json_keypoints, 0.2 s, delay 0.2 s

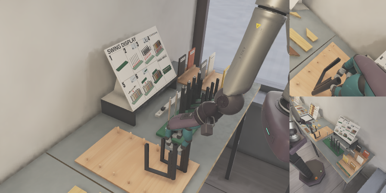R 422 133 195, 6 -1 -100, 97 -22 6, 4, tips 16 34 124, 16 60 125, 7 45 62, -10 43 56, -22 42 51. Base. Camera 393 773 773, 17 -83 -53, -98 -21 1
{"arm": {"points": [414.0, 134.8, 314.7, 410.0, 135.9, 194.2, 433.2, 130.7, 195.7], "thumb": [15.6, 33.7, 123.6], "index": [16.4, 60.2, 124.8], "middle": [6.8, 44.9, 62.3], "ring": [-10.1, 43.4, 55.5], "little": [-22.2, 42.1, 50.9]}, "base": [0.0, 0.0, 0.000]}

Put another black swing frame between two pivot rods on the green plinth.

{"arm": {"points": [414.8, 81.3, 412.0, 412.0, 81.3, 291.6, 431.4, 76.5, 292.8], "thumb": [17.1, 49.2, 118.3], "index": [18.5, 45.4, 119.2], "middle": [6.8, 44.9, 62.2], "ring": [-10.2, 43.7, 55.3], "little": [-21.8, 42.2, 51.0]}, "base": [0.1, 0.0, 0.000]}
